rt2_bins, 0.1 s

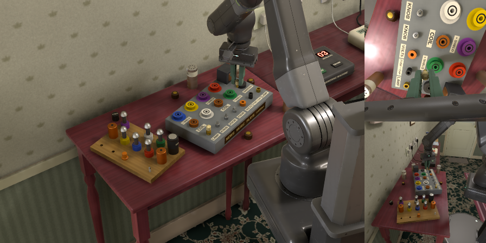R 509 28 916, 0 1 -100, 61 79 0, 13. Camera -954 607 2025, 75 -20 -63, -28 -96 -3

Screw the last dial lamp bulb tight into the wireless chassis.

0 130 111 124 128 128 147 239
